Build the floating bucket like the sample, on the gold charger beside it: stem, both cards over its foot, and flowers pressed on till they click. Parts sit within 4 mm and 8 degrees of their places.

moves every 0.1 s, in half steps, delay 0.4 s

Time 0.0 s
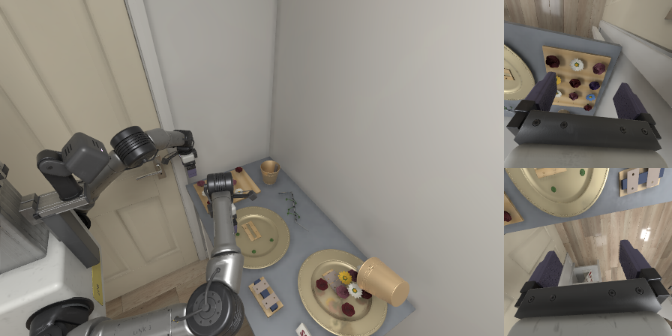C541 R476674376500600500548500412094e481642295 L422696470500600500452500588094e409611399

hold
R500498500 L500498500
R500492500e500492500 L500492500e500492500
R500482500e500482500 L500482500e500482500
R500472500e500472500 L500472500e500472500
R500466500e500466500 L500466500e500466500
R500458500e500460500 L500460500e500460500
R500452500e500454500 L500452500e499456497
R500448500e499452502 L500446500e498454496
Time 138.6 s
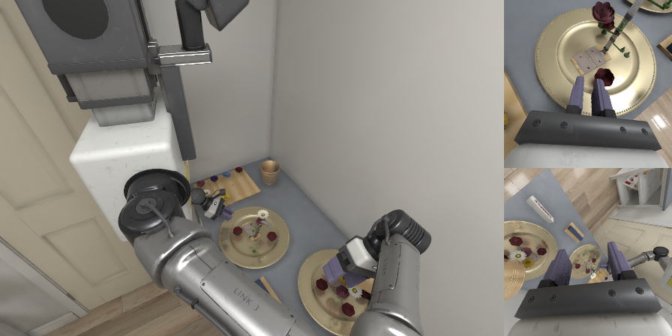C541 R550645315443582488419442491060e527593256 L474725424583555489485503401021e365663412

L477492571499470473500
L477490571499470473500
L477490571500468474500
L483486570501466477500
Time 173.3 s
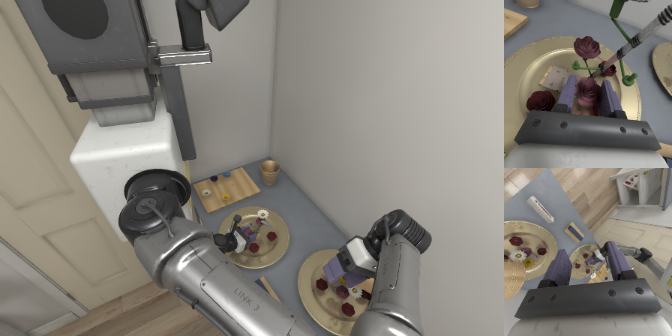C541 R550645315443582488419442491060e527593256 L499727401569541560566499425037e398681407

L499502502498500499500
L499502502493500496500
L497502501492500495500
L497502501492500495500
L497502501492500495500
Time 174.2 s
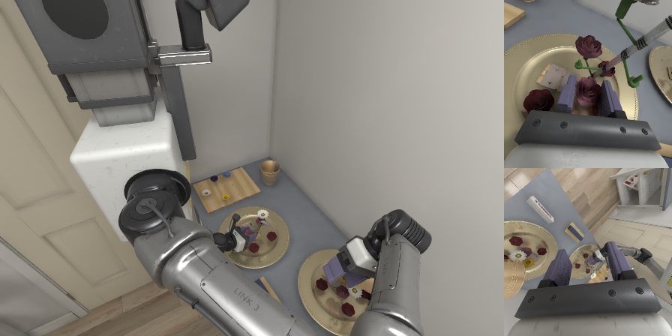C541 R550645315443582488419442491060e527593256 L499728401571541557565492425037e397681409

hold
L500500500500500500512
hold
hold
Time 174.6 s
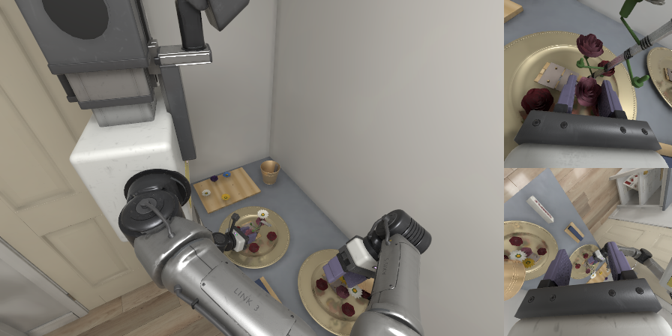C541 R550645315443582488419442491060e527593256 L499728401572541556565489425037e397682409

hold
hold
hold
hold
hold
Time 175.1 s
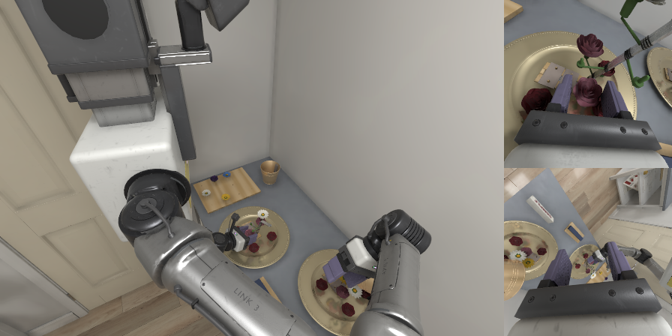C541 R550645315443582488419442491060e527593256 L499728401572541556565489425049e397682409

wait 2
L500500500502500501500
L497496501505500503500
L496492499507498504500
L493486496510498507500
L488482490509500508500
L477480480507500507500e485492490
L472480477505500503500
L475480479504500501500
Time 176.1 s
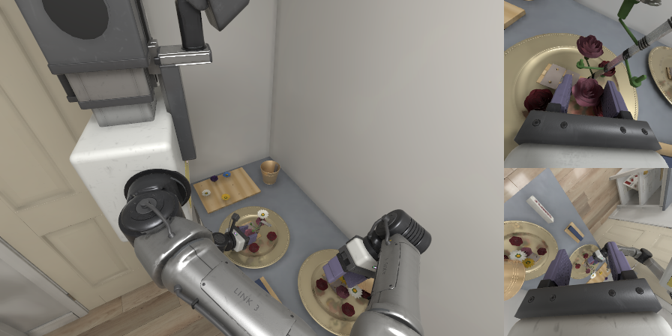C541 R550645315443582488419442491060e527593256 L498727401571541558566492425049e396681409

L484480487504500498463
L497482498
L509484508503500495500
L517484514504500493500
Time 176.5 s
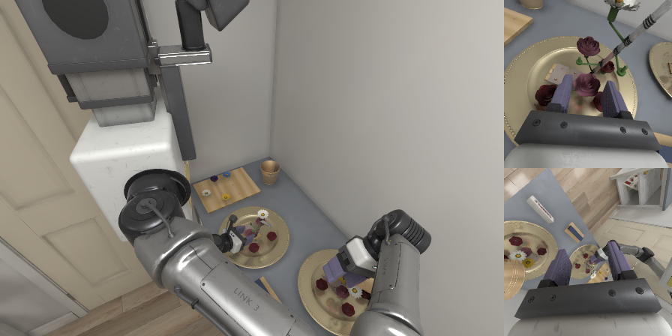C541 R550645315443582488419442491060e527594256 L494723398569541560566499425049e394680406

L517486514
L514492512504500498500
L509500508504500498500
L504506505
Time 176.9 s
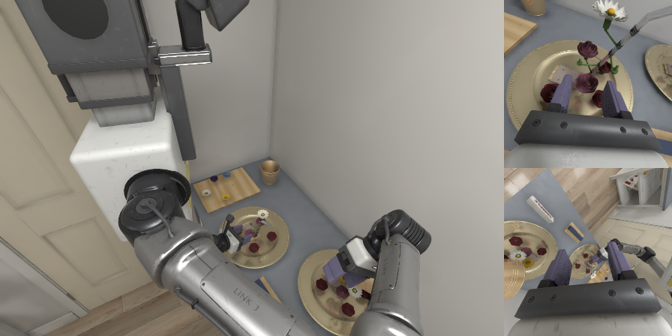C541 R550645315443582488419442491060e527594256 L493720397569538561566500425049e392679406

L501510503
L500512500
L500510500
L500510500
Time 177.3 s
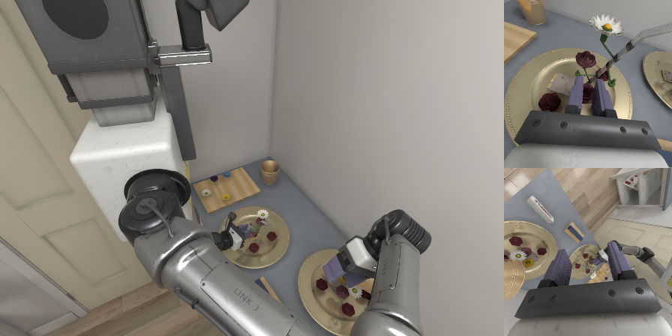C541 R550645315443582488419442491060e527594256 L496718399570534562566500425013e394680407

hold
hold
hold
L502504504
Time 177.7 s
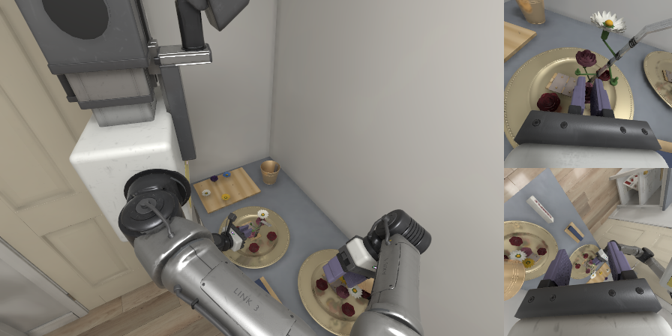C541 R550645315443582488419442491060e527593256 L496719399571534562566500425013e394680407

L501498503
L497492498
L489484491
L479482481
L473484480
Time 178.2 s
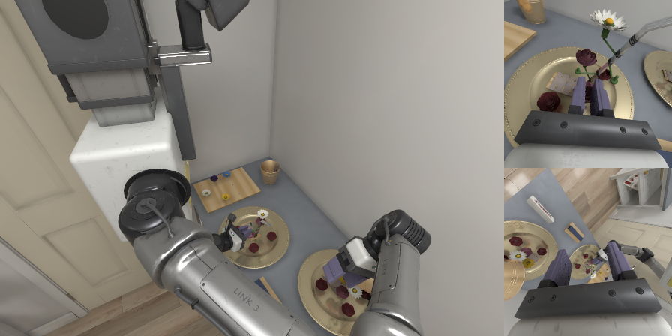C541 R550645315443582488419442491060e527594256 L496720399571534562566500425013e394680407

L477484495
L484486513499500502540
L492486549498498503500
L496484576496498502500
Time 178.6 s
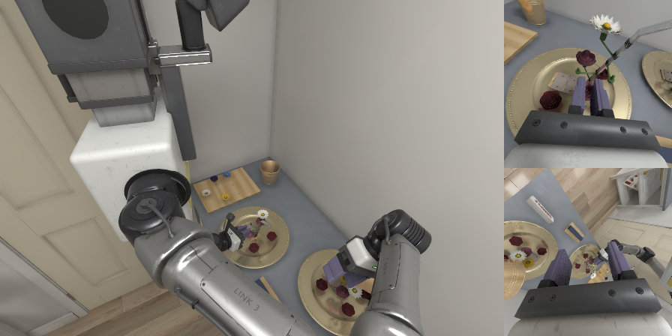C541 R550645315443582488419442491060e527594256 L494717397571534562566500425012e392679406

L498480599496498502500e474498555
L497480608497498505500e474498562
L492486612
L484496609498498503500
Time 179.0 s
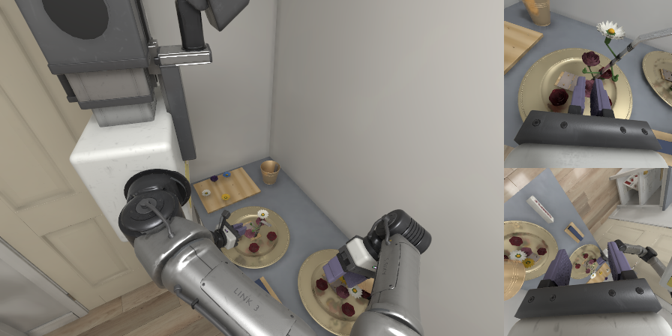C541 R550645315443582488419442491060e527594256 L490714400570536562566500425017e387677407

L477506609
L472514608497500501500
L467520602
L459524595499500502500e470476576
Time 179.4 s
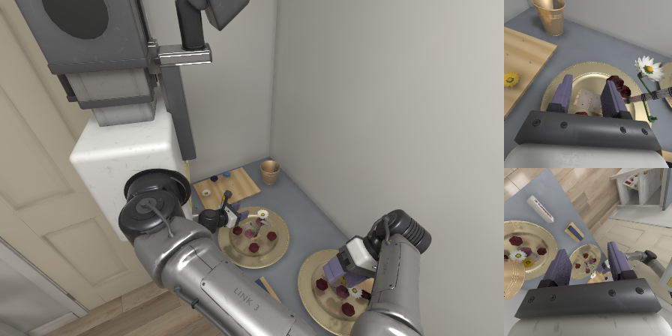C541 R550645315443582488419442491060e527593256 L489710422568539562567500426052e382677419

L450532580e469472566
L442542567
L440550552500500500500
L444550542500502500500
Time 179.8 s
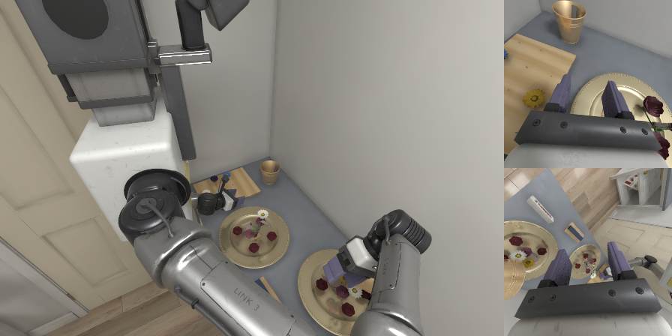C541 R550645315443582488419442491060e527593256 L483713444568541561567499426052e375673435

L459540530
L474526521
L488512511
hold
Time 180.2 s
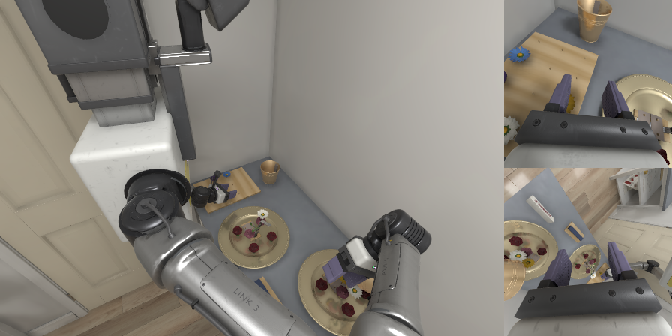C541 R550645315443582488419442491060e527594256 L472721458568541561567499426052e368667446

hold
L501500498
hold
hold
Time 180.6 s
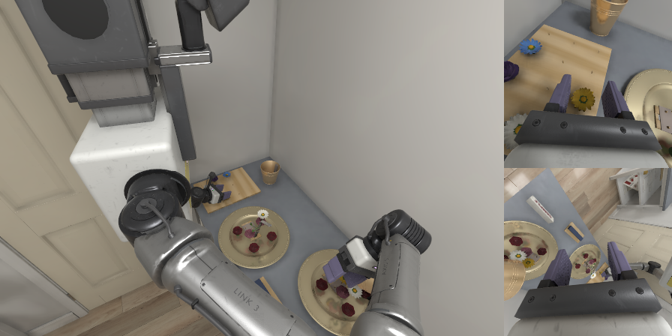C541 R550645315443582488419442491060e527594256 L466727464568541560566500425052e366664449

L500506500
L500514500
L501524498
L501532498500502500500
L501532498
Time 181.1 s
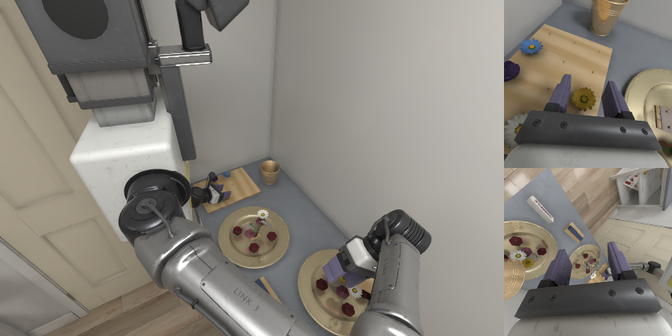C541 R550645315443582488419442491060e527594256 L465727464568541561567500425052e366664449

L502528501
L500518500
L500512500
hold
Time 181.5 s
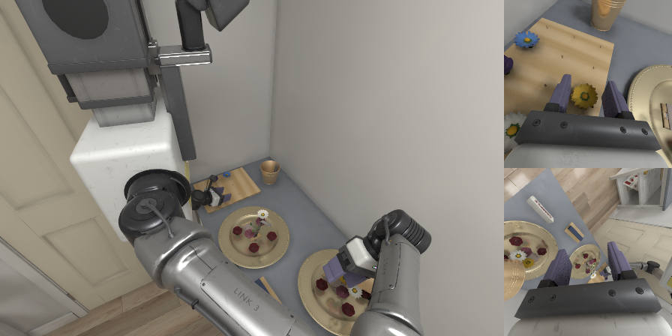C541 R550645315443582488419442491060e527594256 L466732463569541560566500425052e368666448

hold
hold
hold
L500500500500500500488
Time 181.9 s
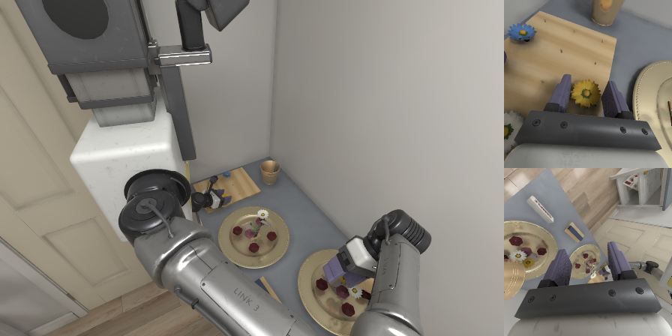C541 R550645315443582488419442491060e527594256 L466736463569541560566500425052e370668448

hold
hold
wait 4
L500500500
hold
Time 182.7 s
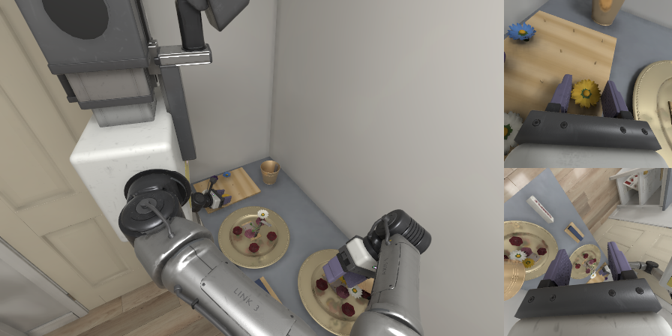C541 R550645315443582488419442491060e527594256 L466736463569541560566500425047e370668448

L500500500500500500497
L500500500500500500490
L500500500500500500490
hold
L500500500500500500505
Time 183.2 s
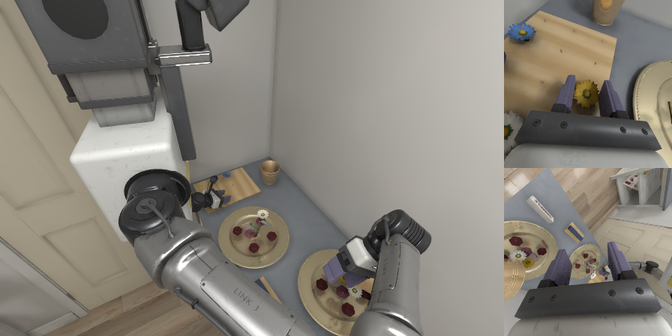C541 R550645315443582488419442491060e527594256 L466736463569541560566500425041e370668448

hold
hold
hold
hold
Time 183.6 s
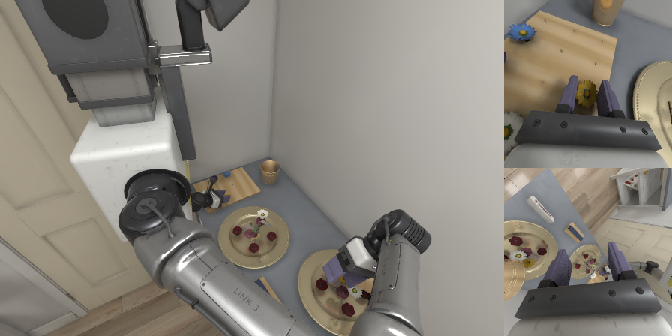C541 R550645315443582488419442491060e527594256 L466736463569541560566500425034e370668448

hold
L500500500500500500519
hold
hold
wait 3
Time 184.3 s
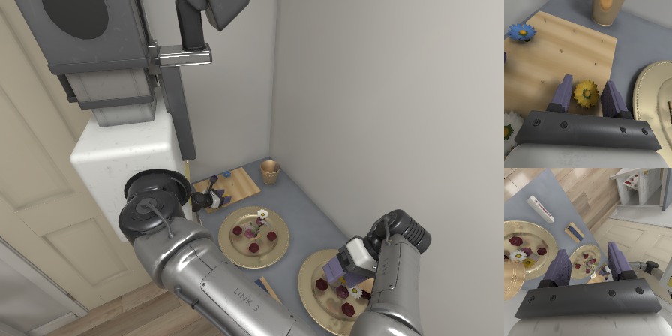C541 R550645315443582488419442491060e527594256 L466736463569541560566500425053e370668448

hold
hold
hold
hold
hold
hold
L500500500500500500487
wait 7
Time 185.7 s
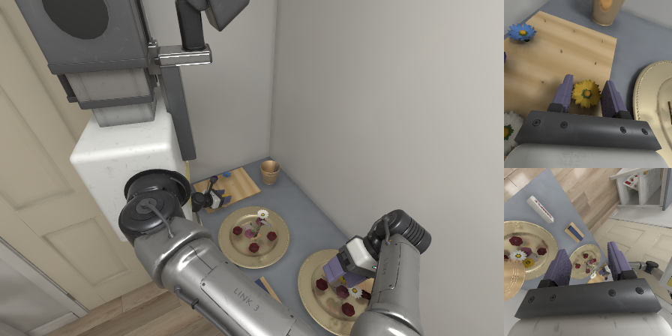C541 R550645315443582488419442491060e527594256 L466736463569541560566500425043e370668448

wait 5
L500496500
L500492500
L500488500
L500484500
L500486500
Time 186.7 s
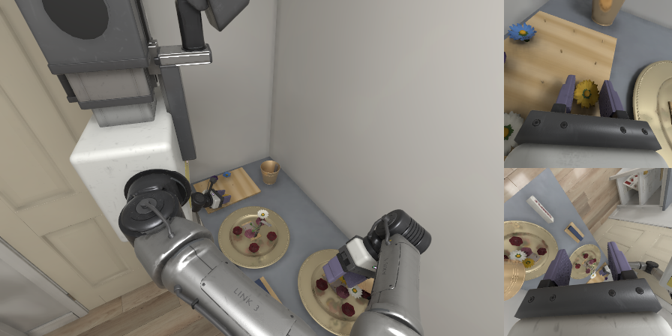C541 R550645315443582488419442491060e527594256 L466736463569541560566500425041e370668448

L500490500
L500494500
hold
hold
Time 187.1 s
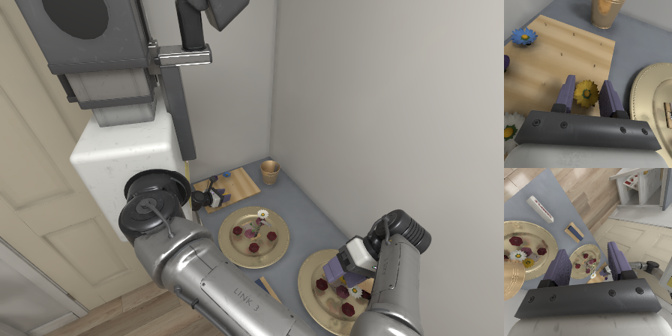C541 R550645315443582488419442491060e527594256 L466733463569541560566500425041e369667448

hold
L500496500
L500492500
L499486502
L501482498
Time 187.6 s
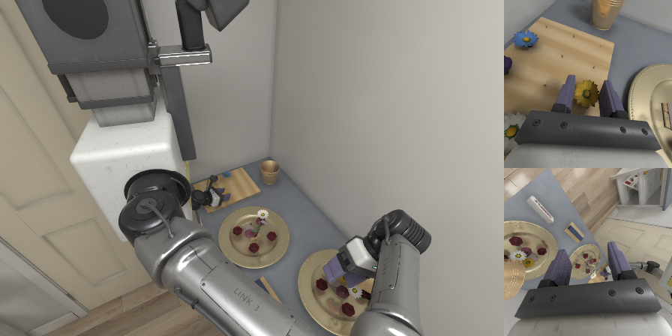C541 R550645315443582488419442491060e527594256 L466732463569541560566500425041e368666448

L505480489500504500500
L510478471500508500500
L518476447500514500500
L527474422500518500500
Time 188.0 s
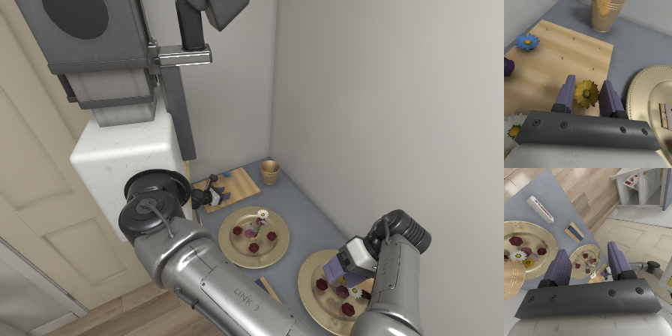C541 R550645315443582488419442491060e527594256 L466730463569541560566500425041e367666448

L533470405500524500500e507508486
L537468395500528500500e509510487
L537466393500528500500e511514483
L538466391500528500500
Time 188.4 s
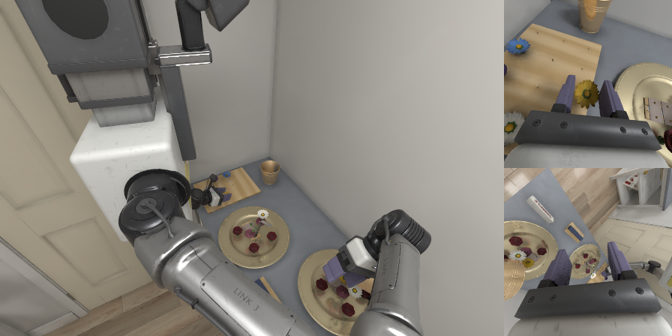C541 R550645315443582488419442491060e527594256 L468725456573541555560500420041e366665447

L537464393499528497500
L536466394499530497500
L534468400500528500500
L531472413500524500500
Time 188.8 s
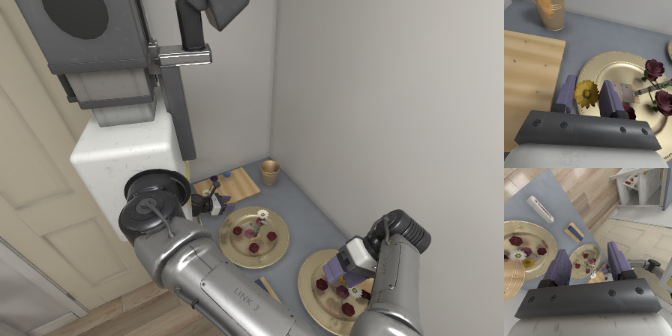C541 R550645315443582488419442491060e527594256 L476718434582541541544500410041e368667444

L522480433500516500500
L513488458500510500500
L506494480
hold
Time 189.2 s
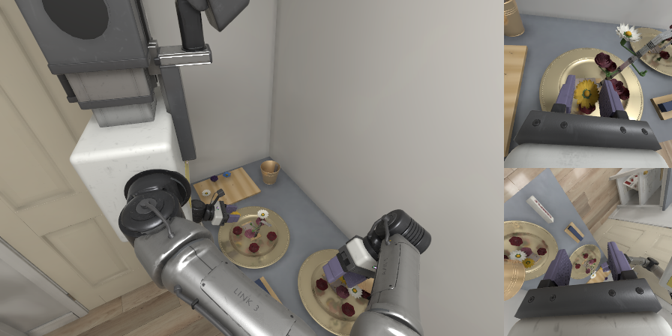C541 R550645315443582488419442491060e527594256 L484711413588541524526500403041e372671438

hold
hold
L508500503500502500500
L517500504
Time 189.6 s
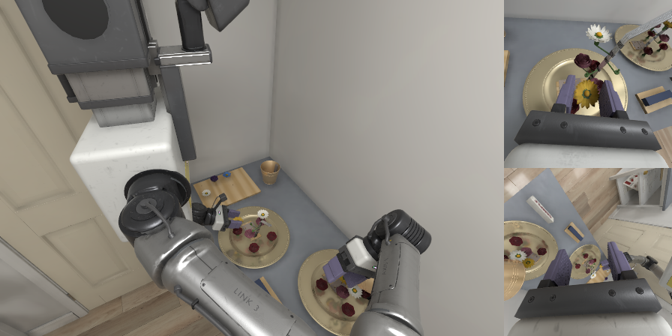C541 R550645315443582488419442491060e527594256 L486709405589541518520500402041e374673435

L532500506
L543500507
L549502508
L547502509
L536504507
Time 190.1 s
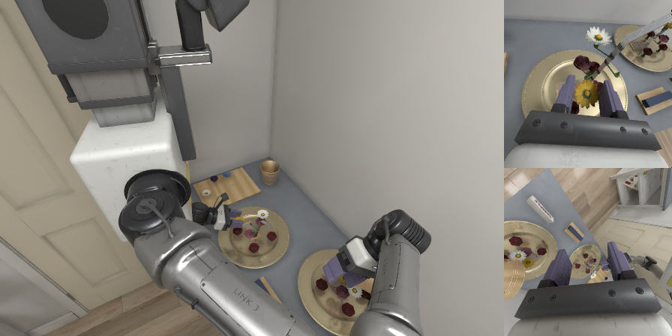C541 R550645315443582488419442491060e527594256 L488709405590541517519500402041e376674435

L523504505
L511504502
hold
L498502499
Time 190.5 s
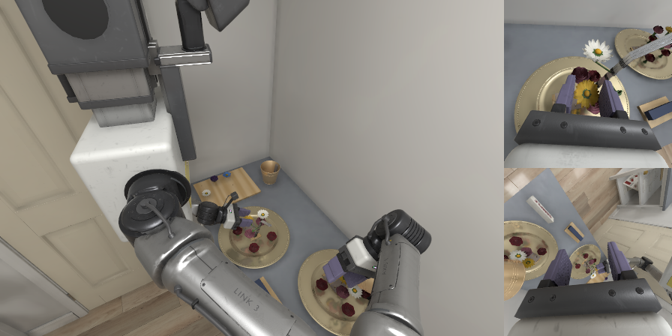C541 R550645315443582488419442491060e527594256 L499710407590541517519500402041e385679435

hold
hold
hold
hold
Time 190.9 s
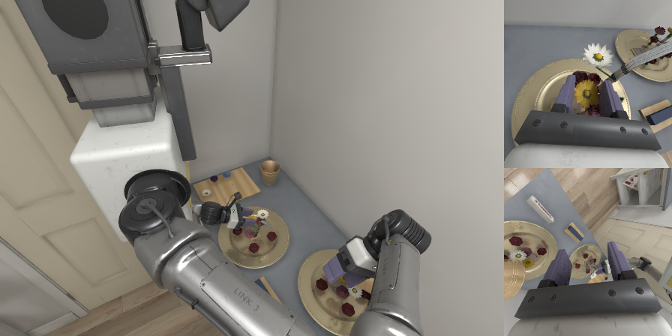C541 R550645315443582488419442491060e527594256 L500710408590541517519500402041e386680435

hold
L501502498
L501506498
L501508498
L500508500
L500508500
L500512500
L500510500
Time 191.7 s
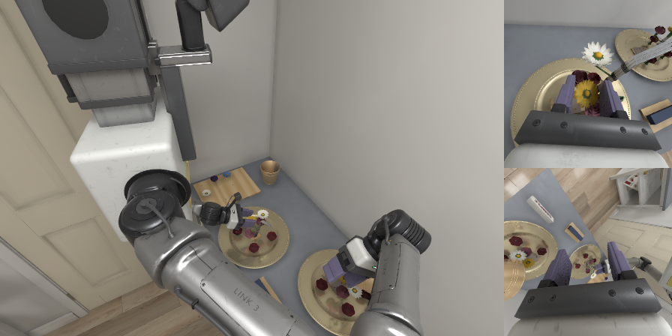C541 R550645315443582488419442491060e527594256 L500711407590541517519500402041e386680435

hold
hold
hold
hold
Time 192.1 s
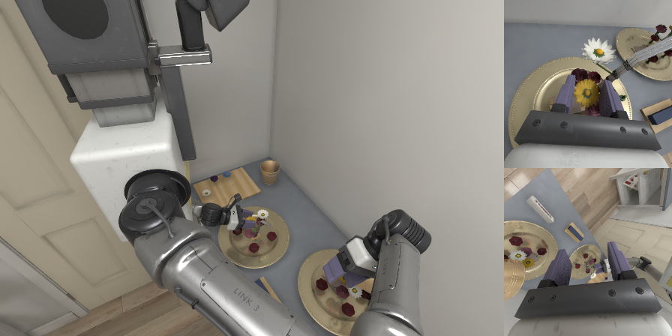C541 R550645315443582488419442491060e527594256 L500712407590541517519500402041e386680435

hold
L499498502
L499496502
L499496502
L500496500
hold
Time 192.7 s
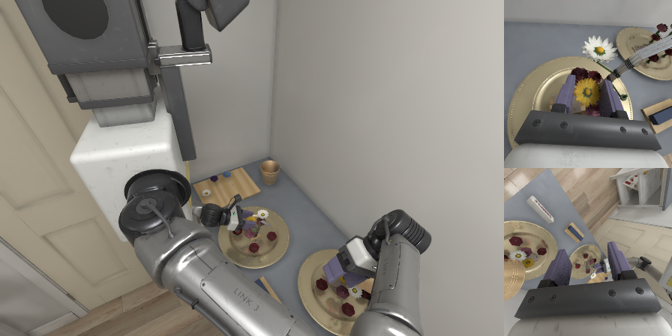C541 R550645315443582488419442491060e527594256 L500713407590541517519500402040e386680434

L499498502
hold
hold
hold
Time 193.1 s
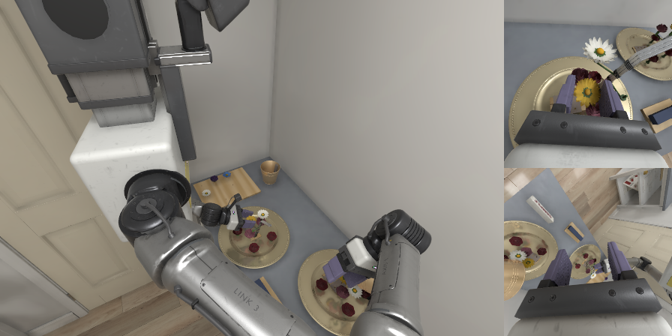C541 R550645315443582488419442491060e527594256 L500712408590541517519500402040e386680435

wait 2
L502502501
hold
L502504501
L500506500
L500508500
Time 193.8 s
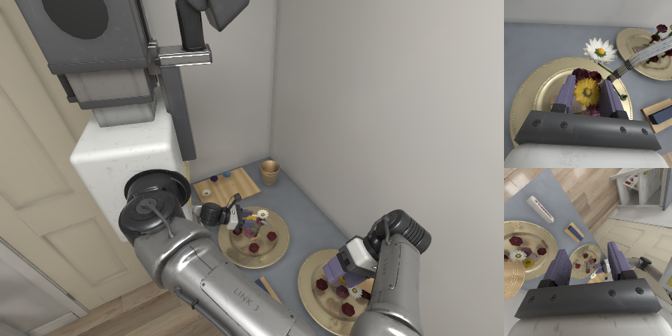C541 R550645315443582488419442491060e527594256 L500712408590541517519500402040e386680435

L500508500
L500508500
hold
L499502502
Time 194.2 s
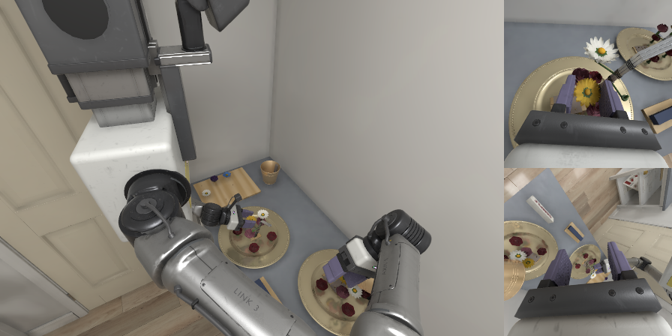C541 R550645315443582488419442491060e527594256 L500713408590541517519500402040e386680435

hold
hold
L500500500500500500510
hold
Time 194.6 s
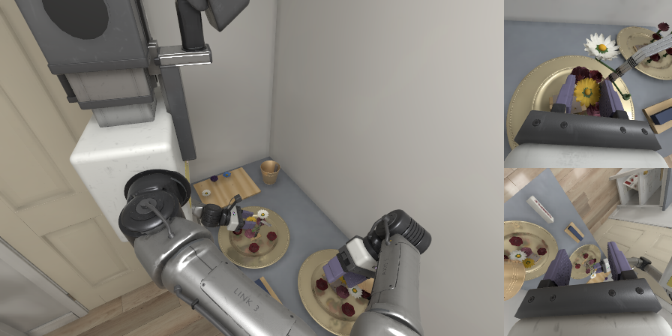C541 R550645315443582488419442491060e527594256 L500714408590541517519500402041e386680435

hold
L500500500
hold
hold
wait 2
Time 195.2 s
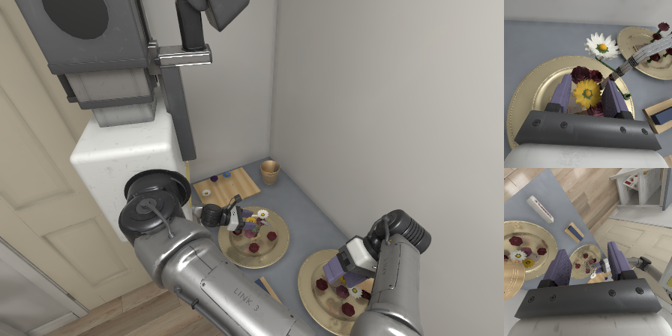C541 R550645315443582488419442491060e527594256 L500714408590541517519500402051e386680435

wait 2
L500496500
L499492502
L497482501
L497472501
L498470499500500500461
L500474500
L500484500
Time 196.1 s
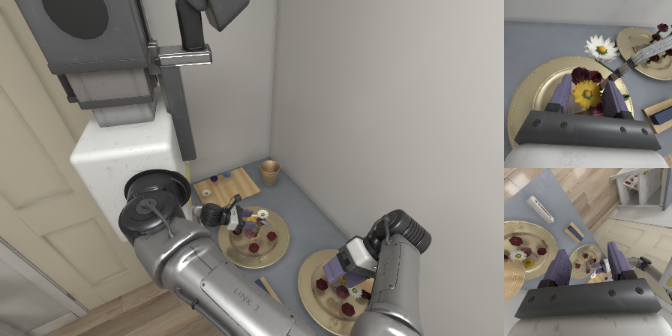C541 R550645315443582488419442491060e527594256 L500713408590541517519500402051e386680435

L499496502
L500504500
L500508500e504500505
L500510500
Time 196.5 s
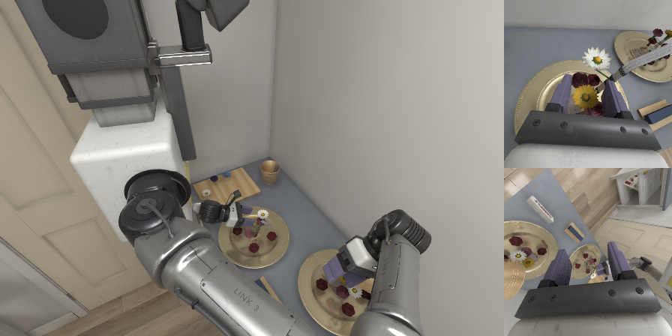C541 R550645315443582488419442491060e527594256 L500707408590541517519500402051e385679435

L500512500
L500512500
L500510500
L498514499
